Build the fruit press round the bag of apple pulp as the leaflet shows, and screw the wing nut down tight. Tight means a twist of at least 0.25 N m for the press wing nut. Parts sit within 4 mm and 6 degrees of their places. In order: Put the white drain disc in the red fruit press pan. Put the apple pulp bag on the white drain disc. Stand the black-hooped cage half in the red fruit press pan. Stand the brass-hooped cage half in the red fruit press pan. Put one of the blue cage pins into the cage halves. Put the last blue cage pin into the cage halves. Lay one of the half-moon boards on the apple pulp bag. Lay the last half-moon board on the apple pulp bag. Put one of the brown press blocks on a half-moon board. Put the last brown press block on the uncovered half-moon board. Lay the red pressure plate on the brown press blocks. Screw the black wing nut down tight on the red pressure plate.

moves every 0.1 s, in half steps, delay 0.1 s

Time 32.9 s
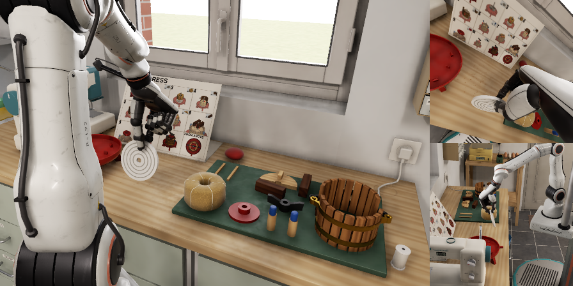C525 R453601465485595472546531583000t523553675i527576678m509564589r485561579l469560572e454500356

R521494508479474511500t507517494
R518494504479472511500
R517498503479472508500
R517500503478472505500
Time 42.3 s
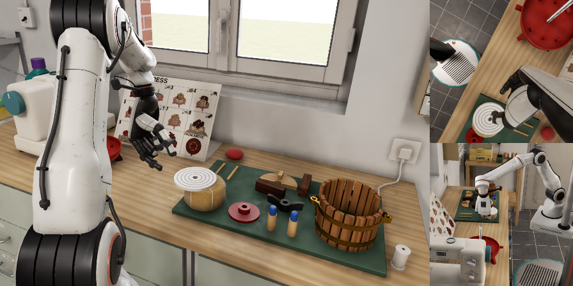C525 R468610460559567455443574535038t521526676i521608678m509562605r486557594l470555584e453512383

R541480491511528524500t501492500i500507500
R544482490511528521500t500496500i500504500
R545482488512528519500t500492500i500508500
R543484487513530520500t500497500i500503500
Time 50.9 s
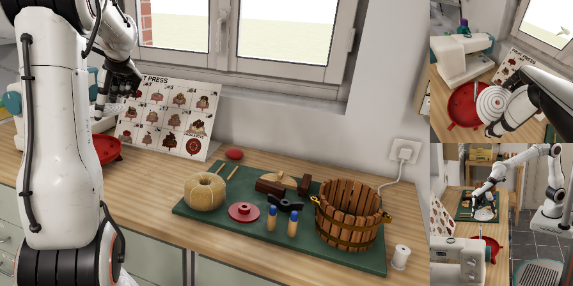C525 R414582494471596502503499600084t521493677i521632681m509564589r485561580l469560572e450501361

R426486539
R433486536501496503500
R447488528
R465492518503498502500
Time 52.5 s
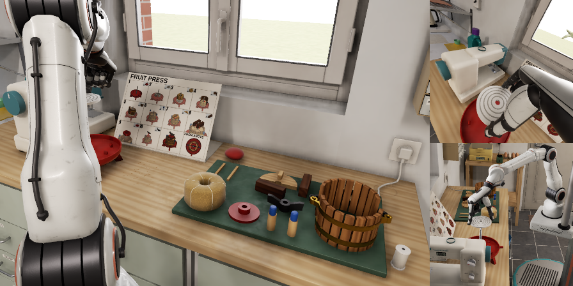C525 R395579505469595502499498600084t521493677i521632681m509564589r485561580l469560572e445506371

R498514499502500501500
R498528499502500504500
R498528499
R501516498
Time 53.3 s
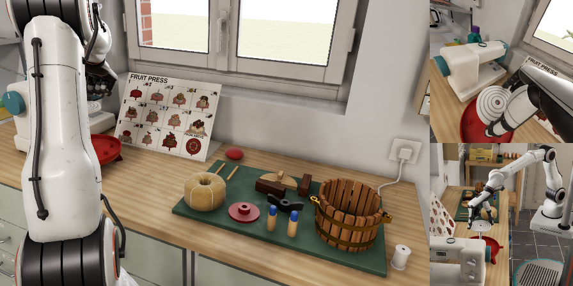C525 R394588505468595502499497600084t522493677i521632681m509564589r485561580l469560572e444506372

R501552498
R502552497
R502554497
R502554497t500529503
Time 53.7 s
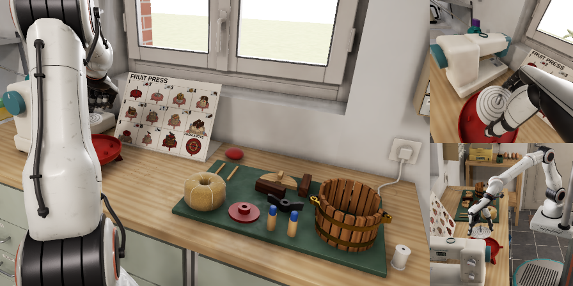C525 R394600505468595502498497600084t522493677i521632681m509564589r485561580l469560572e444508375

R502556497
R502554497
R501554498
R503552499
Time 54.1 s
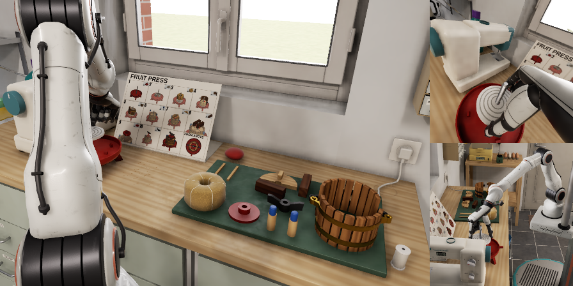C525 R394612505467595502498497600084t521493677i521632681m509564589r485561580l469560572e443510380

R502552497
R502544497
R502534497
R504522498
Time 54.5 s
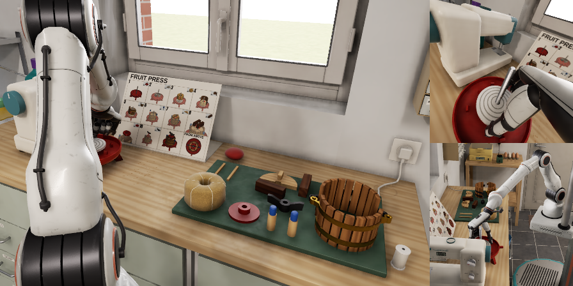C525 R394623505467595502498497600084t521493677i521632681m509564589r485561580l469560572e442513383

R503510499
hold
hold
hold
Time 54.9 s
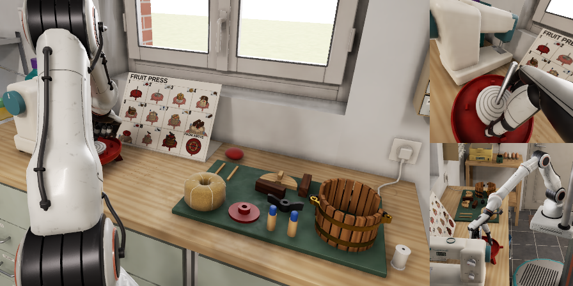C525 R395624505467595502498498600084t522493677i521632681m509564589r485561580l469560572e442513384

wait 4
Rt499530502i501485502
hold
hold
Rt499515502i500492501
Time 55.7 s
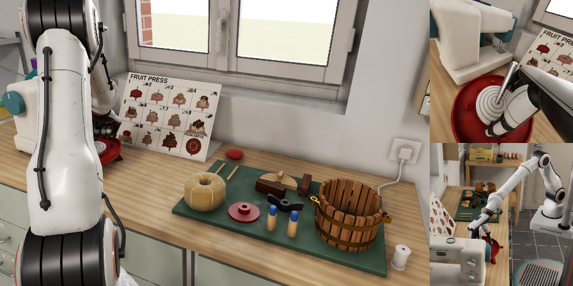C525 R395624505467594502499498600084t522493677i522632681m509564589r485561580l469560572e442513384

R501498498t500499500i499500500
Rt500499500i499501500
R500500496t500499500i500503499
R499498497
R499496497t499499500i500503499
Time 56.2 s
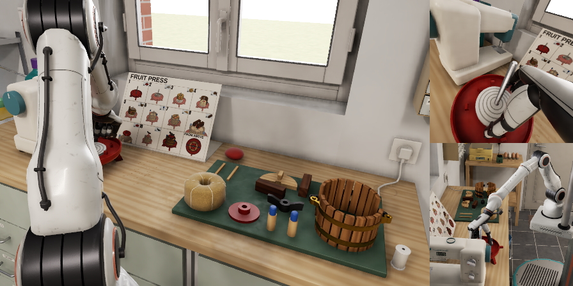C525 R395624505467595502499497600086t523491676i522631681m509564589r485561580l469560572e442513384

R499494497i499505499
R499488497i499507499
R501464498m500500501r500500501l500500501
R504438498t500499500i500506499m500499507r500500504l500500504
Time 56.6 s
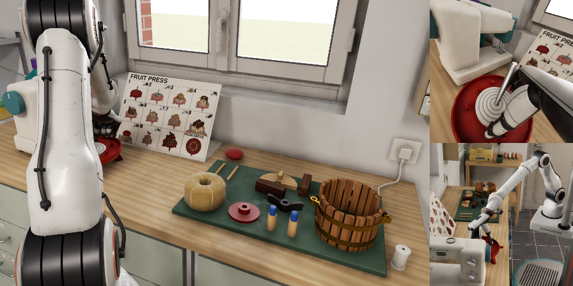C525 R394623505467595502498497600089t522490676i521635680m509564589r485561580l469560572e442512383

R519422488i500507498m500497510r500499506l501497507
R540422478501498498500t500499500i500507498m500498511r501495506l502495506
R567450464499494497500t500499500i500505499m500500508r500497506l501497505
R588486454498492499500r500501505l501498504
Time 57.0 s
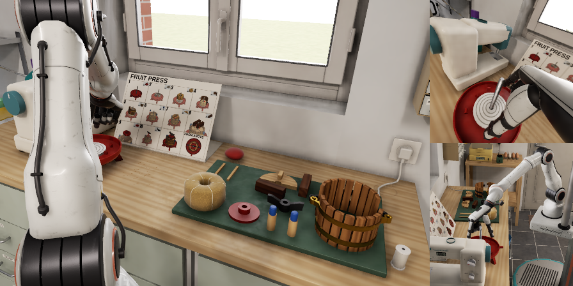C525 R400607502468595503498496600093t522488676i521643678m509561601r486557587l470556580e446506373

R598506449498492499500i500501500m500500503r500501505l500500503
R600508447498492499500t500499500i500503499l501500502
R600508447497492498500l500500502
R601508448497492498500r500499501
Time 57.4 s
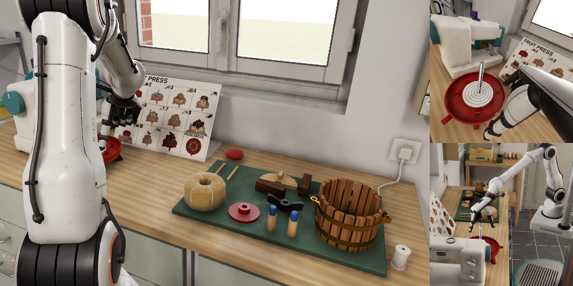C525 R421608491469595501492496600096t522487676i521646677m509561605r486558593l470555584e453502364

R600508447497492498500
R600508447498492496500
R600508447498494496500t499499500
R598508449498494499500t499500500i500499500
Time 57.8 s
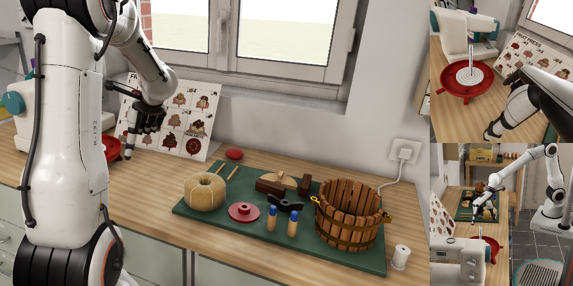C525 R443609480471596499487497599096t522487676i521646677m509561605r486557594l469555585e458500358

R600508447498492499500t500499500i500501500
R598508449498492496500
R600508447498492496500
R600510447498492496500t500501500i500499500
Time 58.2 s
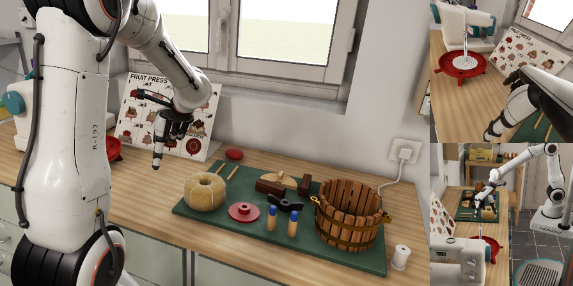C525 R465611468472596498482497598098t521485675i521647677m509561605r486557594l469555585e462500355

R600508447497492498500t500499500i500501500
R600508447497492498500t500501500i500499500
R594508453498492496500t500499500i500501500
R584508456498494496500i500501500
